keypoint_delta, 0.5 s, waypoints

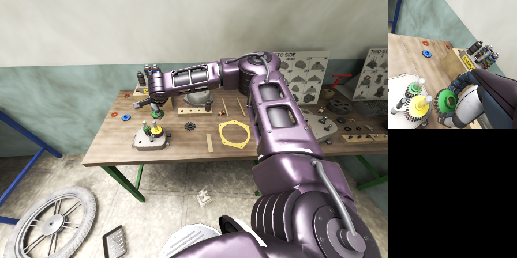R -157 397 440, 0 100 1, -47 -1 88, 42, tips 12 11 104, 20 65 105, 5 66 105, -8 34 48, -18 35 43. Base. Head -29 49. Camera 561, 0 75 66, 100 0 0

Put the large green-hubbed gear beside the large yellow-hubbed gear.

R481513493493500510508501484t502529493i499485497m500487496r500501499l500499500 B500500500
